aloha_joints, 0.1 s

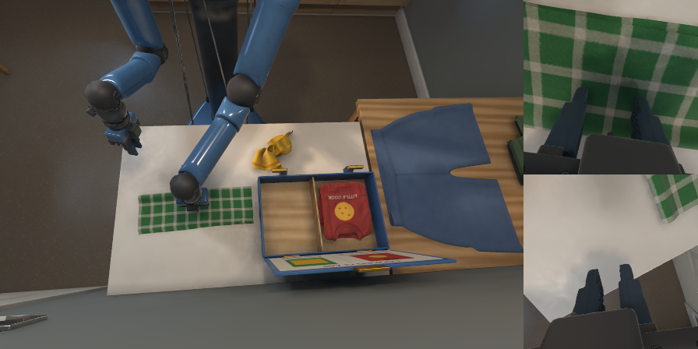R joints 11 -10 134 2 -113 -86, 381 -267 132, 21 0 -98, 95 -25 20, 20. L joints -32 35 54 0 -89 33, 549 -80 24, 0 0 -100, 1 -100 0, 47. Torso joints 681. Base. Camera 751 64 947, -31 9 -95, 6 100 7
[-0.562, 0.611, 0.944, -0.002, -1.558, 0.570, 0.50, 0.198, -0.166, 2.338, 0.042, -1.966, -1.494, 0.21, 0.681, 0.000, 0.000, 0.000]

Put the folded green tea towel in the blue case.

[-0.562, 0.613, 0.933, -0.002, -1.549, 0.570, 0.50, 0.198, -0.166, 2.338, 0.042, -1.966, -1.494, 0.21, 0.681, 0.000, 0.000, 0.000]
